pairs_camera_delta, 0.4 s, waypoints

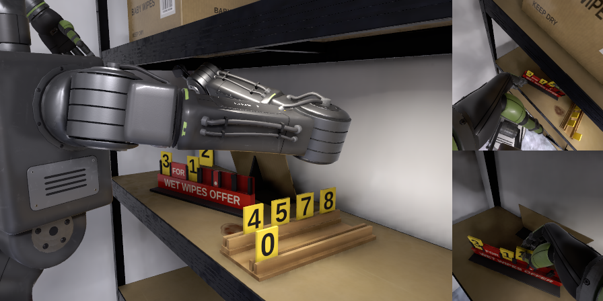R -50 -21 958, -33 80 50, 64 -20 74, 0, tips 15 38 124, 24 53 125, 6 53 125, -10 42 56, -22 42 51. L -324 -223 862, 71 67 -21, -4 -26 -96, 96, tips 15 12 123, 21 -106 124, 4 -106 125, -13 -107 122, -28 -104 102. Base. Camera 318, -1 -98 -18

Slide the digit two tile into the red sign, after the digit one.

R: position x=+0 y=+5 z=+2 rotation rx=+0.9 ry=+2.2 rz=-1.1 thumb thumb_x=+2 thumb_y=+18 thumb_z=-7 index index_x=-2 index_y=-10 index_z=-4 middle middle_x=-1 middle_y=-10 middle_z=-5 ring ring_x=+0 ring_y=+0 ring_z=+1 little little_x=+0 little_y=+0 little_z=+0 | L: position x=+0 y=+0 z=+0 rotation rx=+0.1 ry=+0.0 rz=+0.0 | base forward=+0 left=+0 turn_left=+0.0
